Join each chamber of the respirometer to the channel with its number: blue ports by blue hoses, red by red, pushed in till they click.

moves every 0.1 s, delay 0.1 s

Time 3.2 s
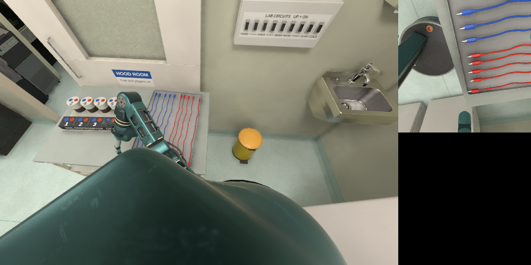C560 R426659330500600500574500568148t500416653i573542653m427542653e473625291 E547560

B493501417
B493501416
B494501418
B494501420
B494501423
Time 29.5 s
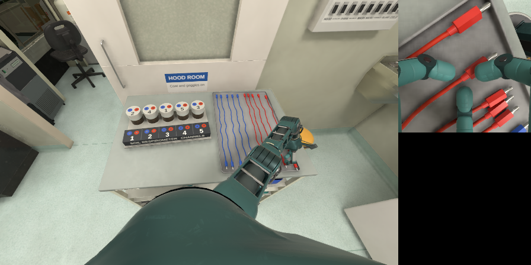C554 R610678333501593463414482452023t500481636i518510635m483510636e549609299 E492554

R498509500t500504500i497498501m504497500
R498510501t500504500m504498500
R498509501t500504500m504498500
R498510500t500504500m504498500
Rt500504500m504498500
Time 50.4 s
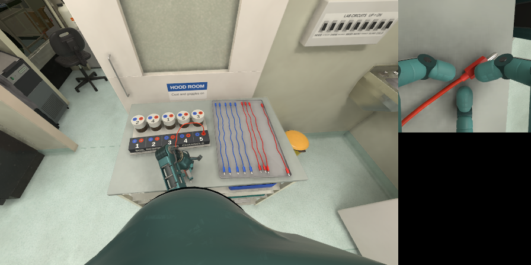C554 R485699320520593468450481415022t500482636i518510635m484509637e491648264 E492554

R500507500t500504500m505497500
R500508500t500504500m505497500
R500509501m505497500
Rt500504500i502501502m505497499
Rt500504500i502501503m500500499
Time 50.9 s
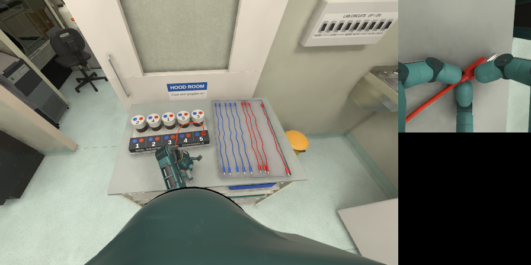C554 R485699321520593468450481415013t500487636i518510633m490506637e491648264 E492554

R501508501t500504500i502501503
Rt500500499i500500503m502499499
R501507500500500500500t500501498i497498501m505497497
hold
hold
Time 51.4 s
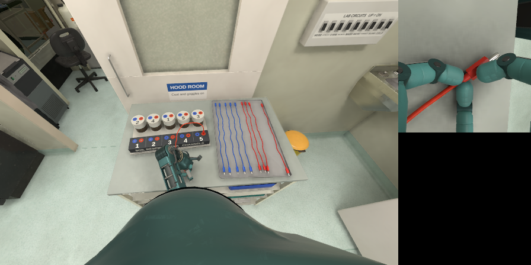C554 R485699321520593468450482415013t500490635i520511632m491505635e491648264 E492554

Rm505497498
Ri497498502
R501503500
R501499500
R501494500
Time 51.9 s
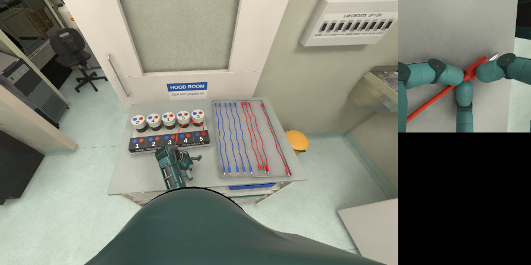C554 R485699320520593468450481415012t500489636i519511633m491505636e491648264 E492554

R501489499
R501484499t500502499
R501482499i499499500
R500481500m505497497
R500482501t500503499
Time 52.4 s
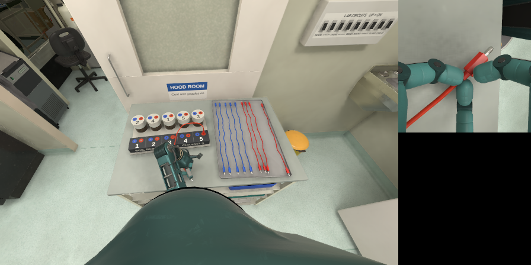C554 R485691320520593468450482415009t500489636i516509634m492505636e491648264 E492554

R500488501
hold
hold
Ri499500500
R499498500501500500500
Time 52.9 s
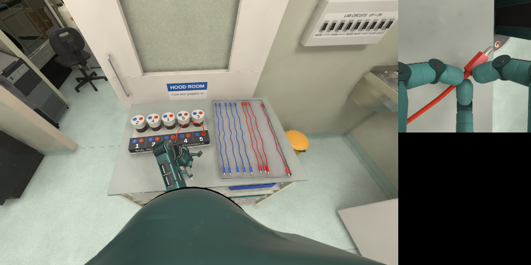C554 R485688320520593468450481415009t500490636i516509634m492505637e490648265 E492554

R498488502504500501500
R496476503508501501500t500503498m506497496
R493463505513501501500
R491454506517501502500
R492451506518502503500
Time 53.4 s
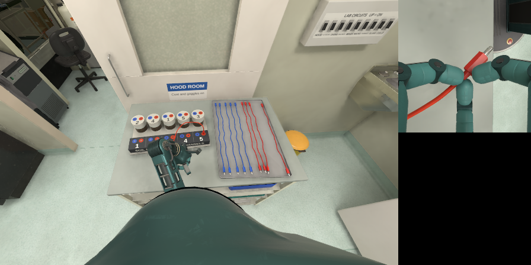C554 R483673322517598486449497414008t500490636i515509634m492505637e489648264 E492554

R492451506517502503500
R491451507517501503500
R491452508518501503500
R491452510518502503500
R491453512517503504500
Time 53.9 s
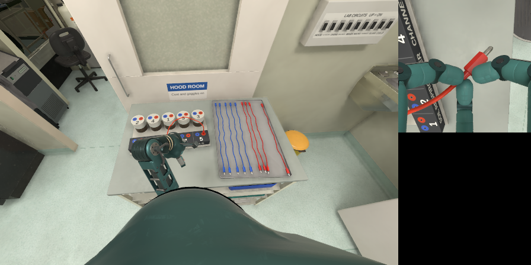C554 R478649327512598516447520418008t500490636i515509634m492505637e485647266 E492554

R490455519515503505500
R490458526514504506500
R491462533513505506500
R491467538512505506500
R491470542512505505500
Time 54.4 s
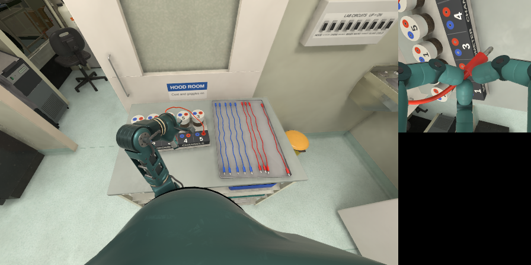C554 R473626341505591541438535430008t500490636i515509634m492505637e476640279 E492554

R491472544512505505500
R491475545512504506500
R492479545512504506500
R496486548512505506500
R501495550512505506500
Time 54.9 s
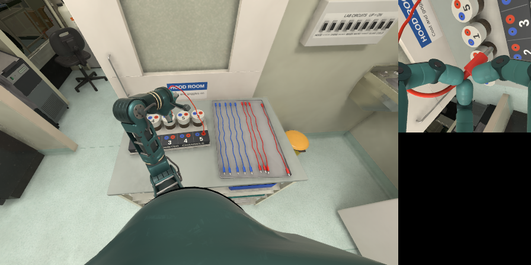C554 R468612366500580559428542444008t500490636i515509634m492505637e472631292 E492554

R506508550512504506500
R510518547511504506500
R513527543510504506500
R514532540509504506500
R514538536509503506500
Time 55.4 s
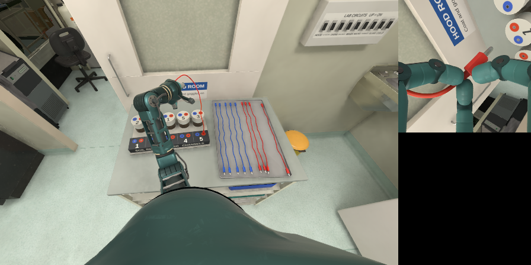C554 R473619392498568574420543459008t500490636i515509634m492505637e477630296 E492554

R513541532509503507500
R511546526508502507500
R509550521508501507500
R508552517507501507500
R507552513506500506500
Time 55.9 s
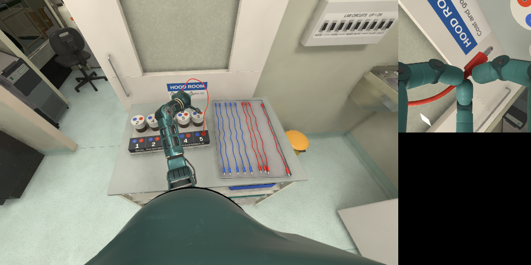C554 R479642407493555583413537468008t500490636i515509634m492505637e484634293 E492554

R505543509504499505500
R503532506503499504500
R502516503
hold
hold
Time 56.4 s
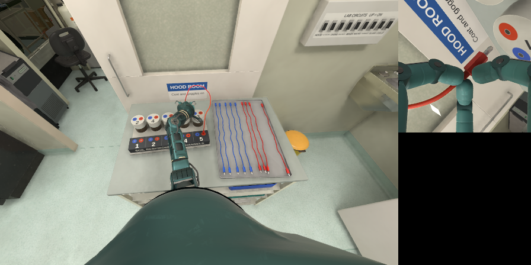C554 R480658411489549586411533469008t500490636i515509634m492505637e487635292 E492554

R500500499
hold
hold
hold
R500505500
R500510500500500501500
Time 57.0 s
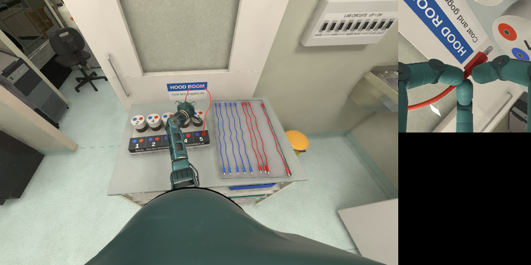C554 R480658411489550586411533469008t500490636i515509634m492505637e487635292 E492554

R500511500
R500510500
R500508500
R499507500
R500505500
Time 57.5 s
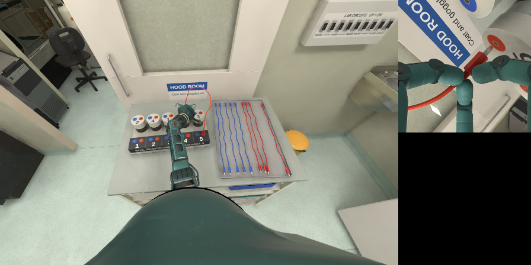C554 R480663411489550586410532469008t500490636i515509634m492505637e487635292 E492554

R500505499
R500505500
R500506500
R500506500498500500500
R500508500496500500500
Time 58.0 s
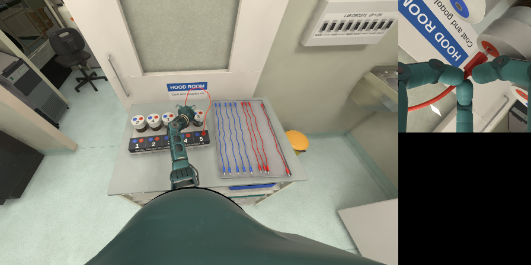C554 R480666412488549586411533469008t500490636i515509634m492505637e487635293 E492554

R501510500492500499500
R501511500488500498500
R501512500486500498500
R501514499485500498500
R501517499486500498500
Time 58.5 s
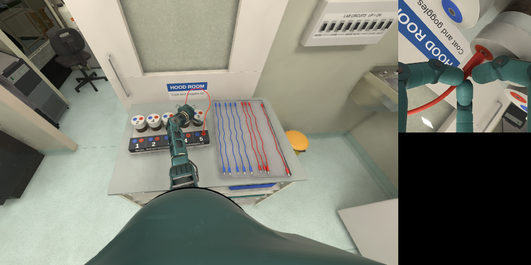C554 R480667412489563577411529464009t500490635i515509634m492505636e486631299 E492554

R501519499487500498500
R501520499489500498500
R500519499493500499500
R500518499
R500518499497500500500
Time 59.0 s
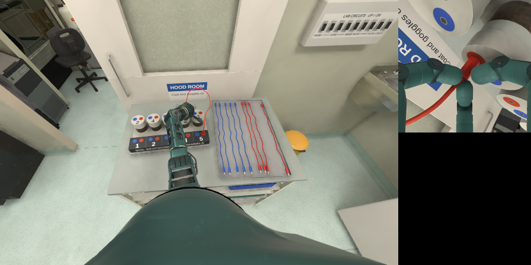C554 R480670412491573568412526460010t500488636i514508633m490506637e485628303 E492554

R500518499
hold
R500514498
R500510498
hold
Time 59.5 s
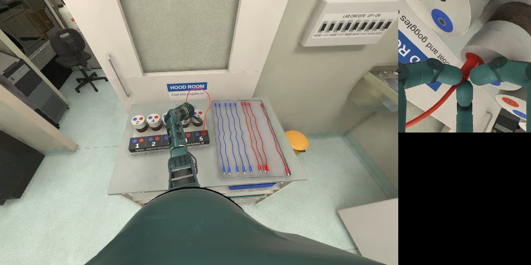C554 R480670412490573567412525460010t500488636i513508633m490506637e485628303 E492554

R500509499
R500509499498500500500
hold
hold
R500505499499500500500t500502499i502501501m504498497
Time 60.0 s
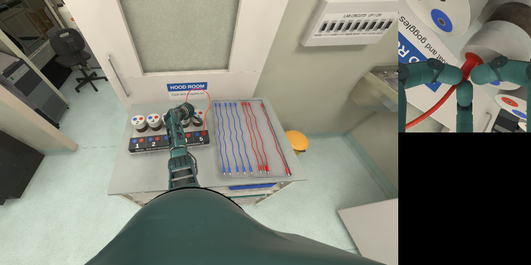C554 R480670411491574567412525460010t500488636i514508633m490506637e485628302 E492554

R500501499500500501500t500496500i503502502m497502498
R500500499t500492500i503502503m493504499
R501498498t500492501m492505500
R501489492i504502503
R502478486t500498500
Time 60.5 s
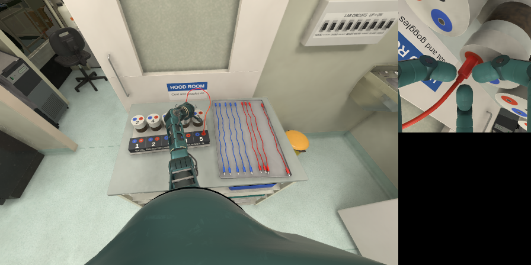C554 R481669410490574566412524460021t500481637i516509636m484509636e486629300 E492554

R502467479498500499500i501501501
R502460474495500499500
R500457471490500499500
R498457470485500498500i499500499
R497458467484500498500
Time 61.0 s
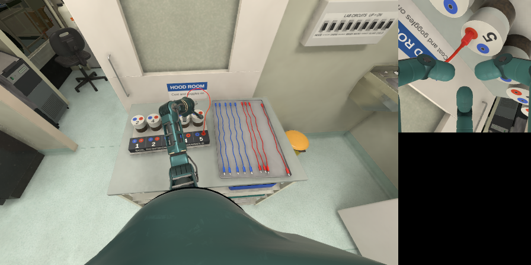C554 R481647395492582556412521457025t500479636i518510637m482510637e485632297 E492554

R498463464485499498500
R500476457
R503489450
R506497447
R509500448500501500500
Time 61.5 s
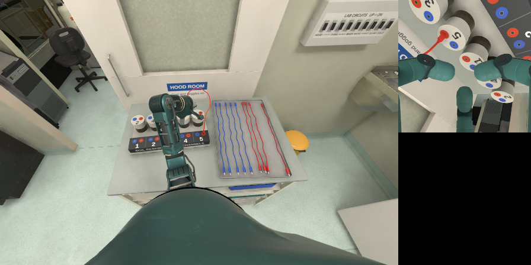C554 R482637373493589545413516454025t500479636i518510636m482510637e484633295 E492554

R521504457499501500500
R535508468497501499500
R545510478494501499500
R549511484493501499500
R551511487494501499500
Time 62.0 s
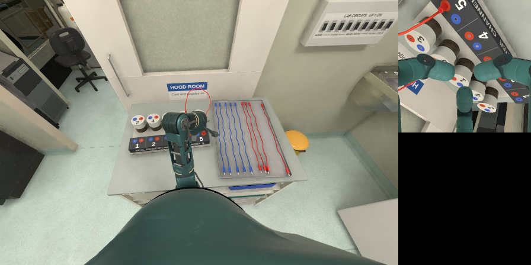C554 R498640354494591541412515455025t500479636i518510636m482510637e491641282 E492554

R551512487494501499500
R549511487494501499500
R549512486494501499500
R549514486494501499500
R549516487494501499500
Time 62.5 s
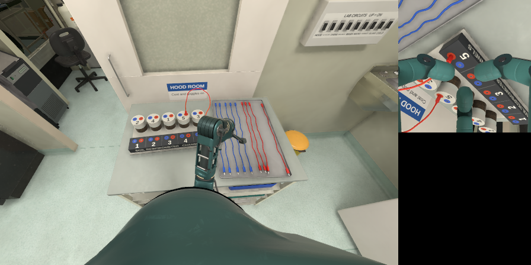C554 R525647346496595530412510454025t500479636i518510636m482510637e503643279 E492554

R546521488494501499500
R543526489494501499500
R539532489494500500500
R535537490494500500500
R533540491495500500500
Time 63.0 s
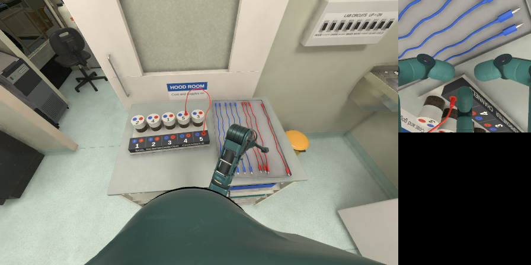C554 R548661340495598519411505454025t500479636i518510636m482510637e512644274 E492554

R530539492495500500500
R524533494496500500500
R516524496497500500500
R508513497
hold
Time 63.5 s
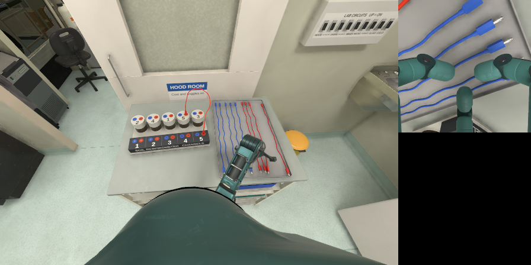C554 R561678336494599511411500454025t500479636i518510636m482510637e515645270 E492554

hold
hold
hold
R503507506504499499500
R506515512508499498500
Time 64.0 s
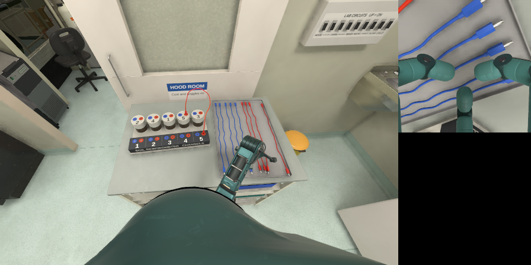C554 R562679336495599512412501453025t500479636i518510636m482510637e515645270 E492554

R508523516512500497500
R509526519514500496500
R507525514511500497500
R505522509507500498500
R502519504
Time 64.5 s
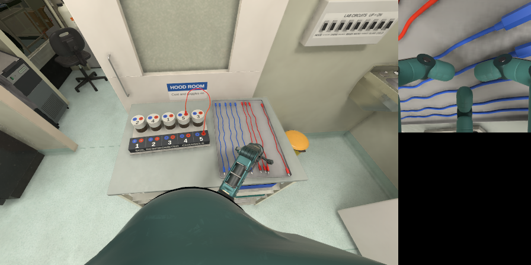C554 R566691345500595531412514454025t500479636i518510636m482510637e513647266 E492554

R499516501502500499500
R493510502
R488502504
R492488502499500500500
R501477497497501500500
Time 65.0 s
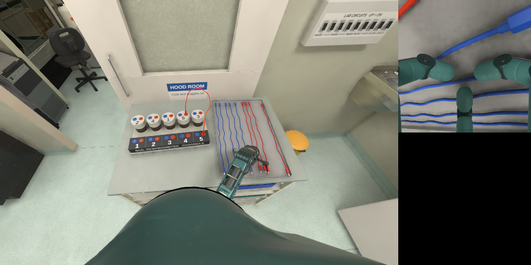C554 R563696346500594533412516454025t500479636i517510636m482510637e511647264 E492554

R510468487491501499500
R515464479486501499500
R514468479486500500500
R510477484490500500500
R506488492494500500500
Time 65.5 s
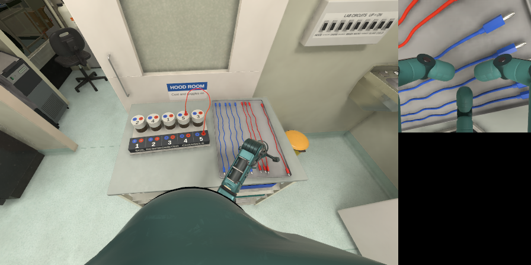C554 R568680338502599515412509453025t500479636i517510636m482510637e515645269 E492554

R502496497
hold
hold
R500503501496500500500
R501506501492500500500
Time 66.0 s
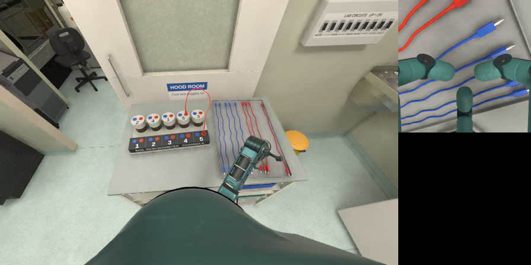C554 R569678336502599511412507453025t500479636i517510636m482510637e517644271 E492554

R502510501488499500500
R503512501485498500500
R503513501483498500500
R503513501483498501500
R503512501484498501500
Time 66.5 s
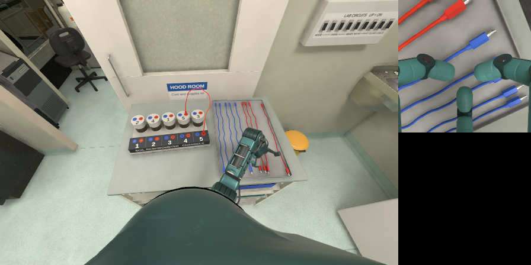C554 R571684336501599485413494451025t500479636i517510636m482510637e520640279 E492554

R503511500484498500500
R502510500487499500500
R501507500491499500500
R501503500
hold
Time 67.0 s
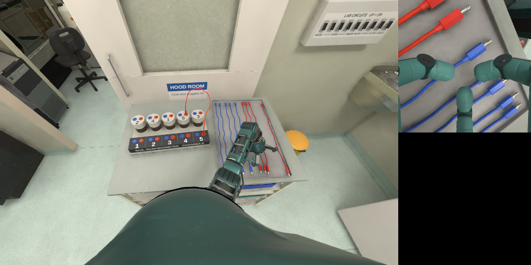C554 R572689335501593462415481451025t500479636i517510636m482510637e524633290 E492554

R500500500500500500500
hold
hold
R500506496
R500512491
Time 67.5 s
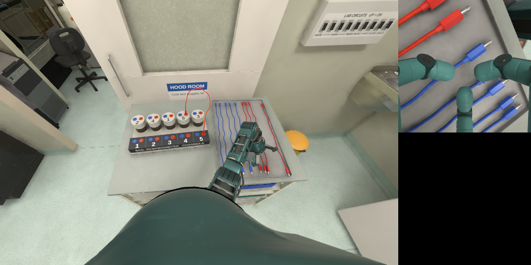C554 R572690335501593462415481451025t500479636i517510636m482510637e524633290 E492554

R500515490
R500515493
R500514496
R500512498
R500507500
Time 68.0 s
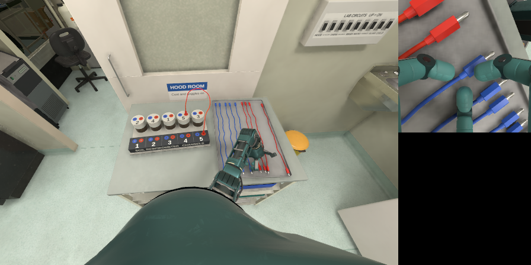C554 R572697332501593462415481451025t500479636i517510636m482510637e523635288 E492554

Ri500500501
R499503500m501500500
Ri500500502
Rt500503500i499499502m503498500
R499505500t500505500i497498501m504497500
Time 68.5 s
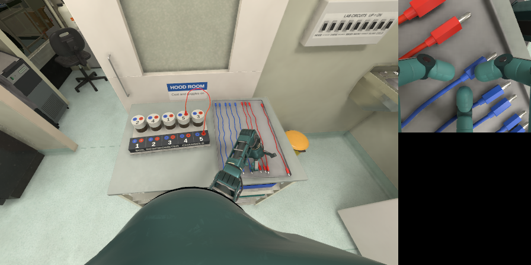C554 R572697332501593462415481451025t500479636i518510635m482510637e524635288 E492554

R499506500m504497500
R499507500t500504501m505497500
R499509500t500504500m505497500
R498509501t500504500m505497500
R498509501t500504500i502501502m500500499
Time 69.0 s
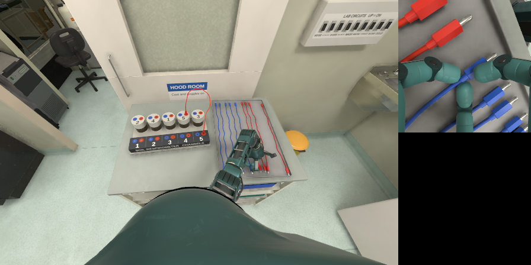C554 R573698332502593462415482451013t500487636i517510634m490506636e524634289 E492554

Rt500504500m499501500
Rt500501500
Rt500501498i498499501m504498498
Ri497498501m505497498
hold
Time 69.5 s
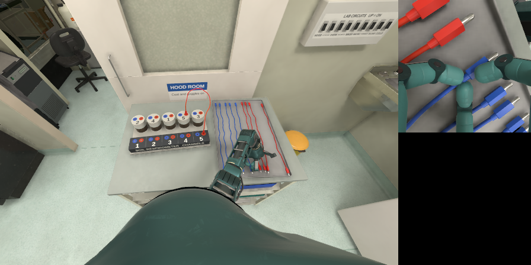C554 R573698332501593463415482451012t500489635i518510633m490506635e524634289 E492554

R498507499
hold
hold
R499503498
R499499498
R499494499
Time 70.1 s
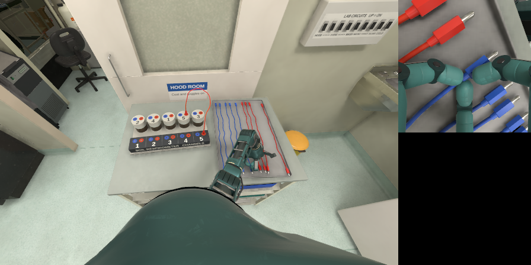C554 R572698332501593463415481451009t500489635i515509632m492505635e524634289 E492554

R499488499t500503499
R500483499i498499500m505497497
R500482500i499499500m504498498
R500481500t500503499
R500482500t500504498i499499499m505497496
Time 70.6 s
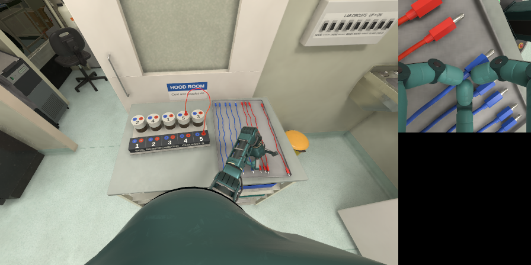C554 R572691332501593463415481451008t500489636i514508634m492505636e523635288 E492554

R500489500i499499500m505497497
hold
hold
Rt500504498
hold
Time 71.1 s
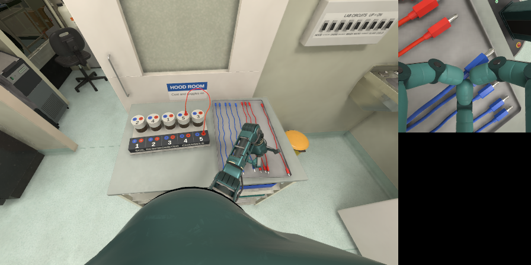C554 R572687331501593462415481451006t500489636i513507634m492505637e523635288 E492554

R500498501500500499500
R499487503502501497500
R499474506504503495500
R498460508506504493500
R498450510508505491500
